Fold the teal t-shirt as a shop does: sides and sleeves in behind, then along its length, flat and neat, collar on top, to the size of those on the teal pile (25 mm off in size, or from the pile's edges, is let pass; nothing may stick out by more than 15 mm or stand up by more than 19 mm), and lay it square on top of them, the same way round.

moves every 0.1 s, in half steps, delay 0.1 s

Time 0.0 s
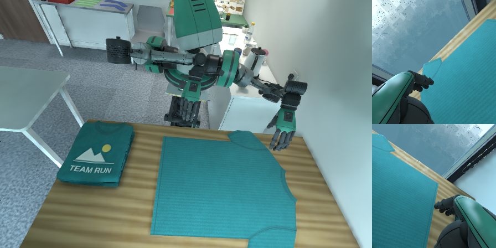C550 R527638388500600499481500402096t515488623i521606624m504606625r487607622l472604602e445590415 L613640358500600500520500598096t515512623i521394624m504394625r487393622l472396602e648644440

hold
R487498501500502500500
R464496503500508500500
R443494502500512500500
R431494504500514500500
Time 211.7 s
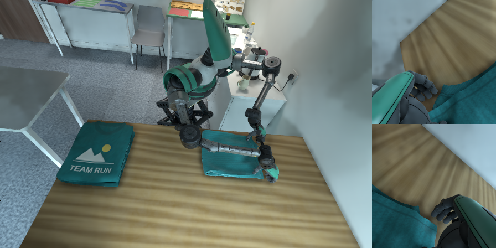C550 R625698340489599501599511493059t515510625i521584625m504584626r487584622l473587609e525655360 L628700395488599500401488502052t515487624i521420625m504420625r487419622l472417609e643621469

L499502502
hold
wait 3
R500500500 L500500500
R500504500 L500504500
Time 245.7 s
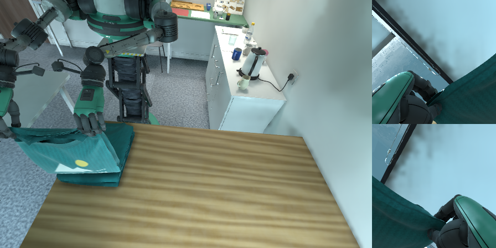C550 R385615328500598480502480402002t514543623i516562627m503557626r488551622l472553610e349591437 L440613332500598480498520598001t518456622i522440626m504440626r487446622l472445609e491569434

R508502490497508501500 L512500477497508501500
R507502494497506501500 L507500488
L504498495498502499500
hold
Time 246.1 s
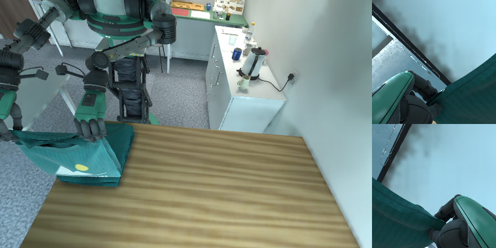C550 R386615326499598479498479402002t514543623i516562627m503557626r488551622l472553610e351591436 L441613328499598479502521598001t518456622i522440626m504440626r487446622l472445609e490570433

hold
hold
R499498502
hold
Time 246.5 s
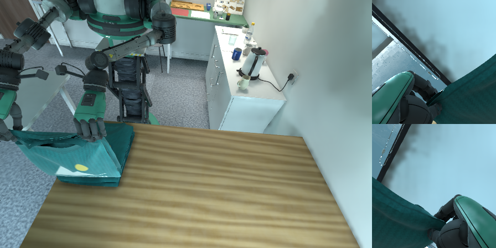C550 R386615326499598479498479402002t514543623i516562627m503557626r488551622l472553610e351591436 L441613328500598479502521598001t518456622i522440626m504440626r487446622l472445609e490570433

hold
R498498495496500498500 L499498493496500500500
R497500486491500501500 L497500481491500501500
R496502479487500501500 L496502472487500501500
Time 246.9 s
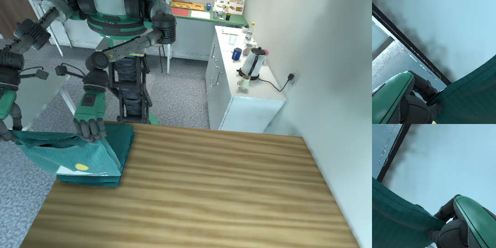C550 R386615325499597476498476403002t514543623i516562627m503557626r488551622l472553610e351591436 L441613326499597476502524597001t518456622i522440626m504440626r487446622l472445609e489571433

R496504477485500500500 L498502469485500500500
R496504477485500500500 L495504470485502500500
R498506480485500500500 L496508472485502500500
R498508484487500501500 L496510477487500501500
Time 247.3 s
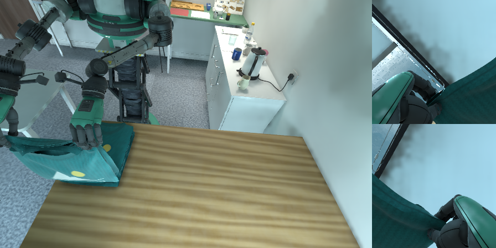C550 R385616320499594466498466406002t514543623i516562627m503557626r488551622l472553610e352592437 L440615320499594467502533594001t518456622i522440626m504440626r487446622l472445609e485573432

R498510488489500500500 L499510482487500499500
R499512493491500501500 L497514490
R498518499 L499520497496500500500
R500526506 L500526506
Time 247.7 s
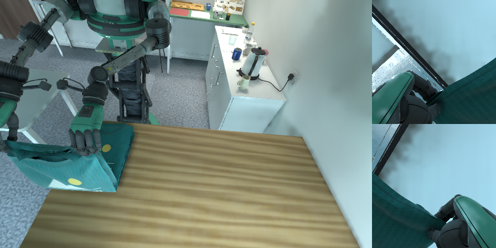C550 R385619318499592461498461408001t514543623i516562627m503557626r488551622l472553610e352595437 L440618317499592461502539592001t518456622i522440626m504440626r487446622l472445609e483576432

R500534511 L502534512e514508503
R500538515 L501538520
R501540520 L502538522
R499532523 L500534526
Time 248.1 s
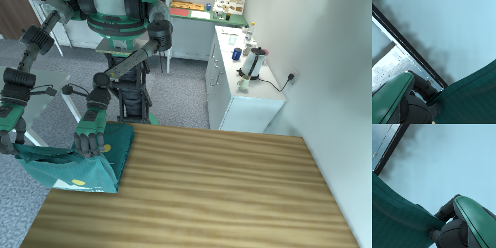C550 R385627320499592461498461408001t514543623i516562627m503557626r488551622l472553610e350600439 L440625320499592461501539592001t518456622i522440626m504440626r487446622l472445609e487578433

R500528526e475518514 L499528528
R500522530503500499500 L502522533502500501500
R501520535 L502522538
R502520538504500500500 L501522539504502500500
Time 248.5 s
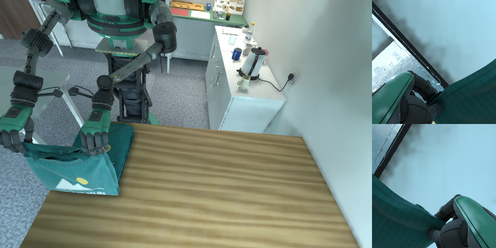C550 R385632326499592462498462408001t514543623i516562627m503557626r488551622l472553610e344604442 L440631326499592461501539592001t518456622i522440626m504440626r487446622l472445609e493580434

R502518538 L501520539
R500518537 L501518539504500500500
R499520534504500500500 L499520539e523498507
R500520532 L500522537504500500500
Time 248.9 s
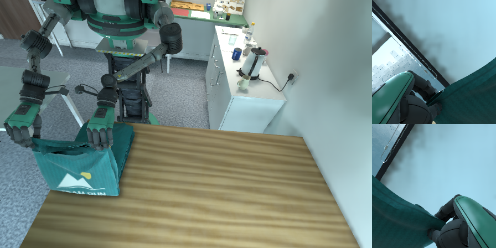C550 R385636333499593464498464407001t514543623i516562627m503557626r488551622l472553610e340608446 L440635334499593463502537593001t518456622i522440626m504440626r487446622l472445609e498581436

R500522530 L502522533
R500520530502500501500 L500522532504500500500
R501520529504500500500 L500520530
R501518529 L500520530504500500500
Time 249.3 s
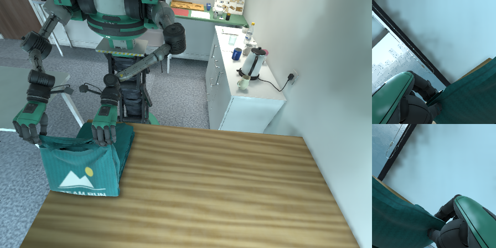C550 R385640340499594466498465406001t514543623i516562627m503557626r488551622l472553610e336611450 L441639341499594466502534594001t518456622i522440626m504440626r487446622l472445609e502582437

R502520527 L501520529
R501516524502500501500 L500518526
R500516522504500500500 L500518526502500501500
R500514522 L501516524504500502500
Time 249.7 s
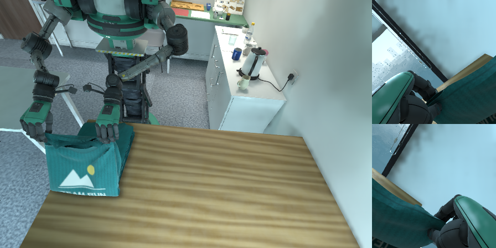C550 R385644345499594467498467406002t514543623i516562627m503557626r488551622l472553610e334614452 L441643346499594467502533594001t518456622i522440626m504440626r487446622l472445609e505584439

R501516520 L502516522
R501514518502502501500 L501512520503500499500
R500510515 L499512519
R500508511502500501500 L500508511e502496501
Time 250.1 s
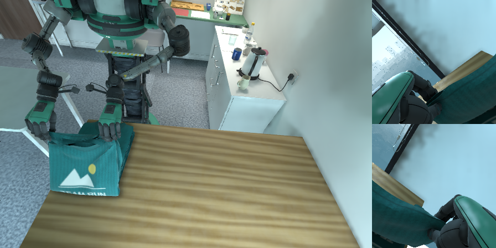C550 R385647348499595468498468405002t514543623i516562627m503557626r488551622l472553610e333615454 L441646350500595469502531595001t518456622i522440626m504440626r487446622l472445609e506585440

L500504506
hold
hold
hold
hold
